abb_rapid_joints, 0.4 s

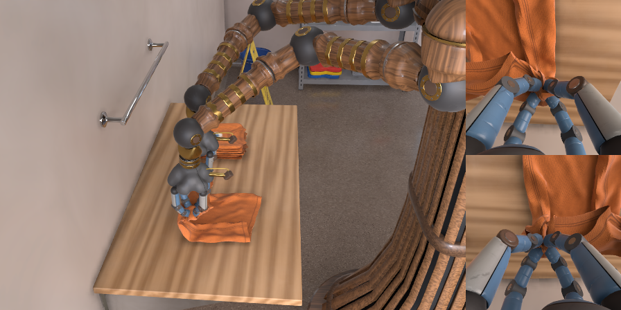R joints 34 81 -110 96 76 -69 23, 682 -107 121, 5 3 -100, 72 69 6, 11, tips 0 -14 178, 12 1 179, 0 16 178, -12 0 177. L joints -59 83 113 94 -77 -67 -85, 685 67 119, 5 -4 -100, -69 72 -6, 9, tips 0 13 178, 15 -2 179, 1 -16 178, -16 -1 178. Torso joints 456. Base. Camera 471 1145 1080, 6 -82 -57, -100 -6 -3
T_ROB_R: MoveAbsJ [33.5,80.6,-110.1,95.7,76.0,-68.5,22.7], vmax, fine, tool0;
T_ROB_R: g_MoveTo 10.9;
T_ROB_R: Set_thumb [0.0,-14.5,177.5];
T_ROB_R: Set_index [11.9,0.7,178.7];
T_ROB_R: Set_middle [0.3,16.1,177.8];
T_ROB_R: Set_ring [-12.0,0.0,176.8];
T_ROB_L: MoveAbsJ [-59.2,83.3,112.7,93.8,-77.2,-67.0,-85.2], vmax, fine, tool0;
T_ROB_L: g_MoveTo 8.6;
T_ROB_L: Set_thumb [0.0,12.7,178.0];
T_ROB_L: Set_index [15.4,-1.5,178.6];
T_ROB_L: Set_middle [1.0,-15.5,178.3];
T_ROB_L: Set_ring [-15.7,-0.6,178.4];
Set_torso [455.8];
Set_base [0.0,0.0,0.0];

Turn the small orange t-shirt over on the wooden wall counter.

T_ROB_R: MoveAbsJ [30.6,78.0,-111.6,87.7,75.3,-65.5,19.0], vmax, fine, tool0;
T_ROB_R: g_MoveTo 0.1;
T_ROB_R: Set_thumb [0.0,6.3,164.2];
T_ROB_R: Set_index [-21.3,0.3,153.4];
T_ROB_R: Set_middle [0.1,-16.3,155.3];
T_ROB_R: Set_ring [17.0,0.0,155.3];
T_ROB_L: MoveAbsJ [-55.4,80.0,113.7,85.3,-77.4,-64.2,-81.5], vmax, fine, tool0;
T_ROB_L: g_MoveTo 0.0;
T_ROB_L: Set_thumb [0.0,-10.2,162.4];
T_ROB_L: Set_index [-18.1,-0.2,154.0];
T_ROB_L: Set_middle [0.2,18.9,153.7];
T_ROB_L: Set_ring [17.4,-0.1,153.8];
Set_base [0.1,0.0,0.0];
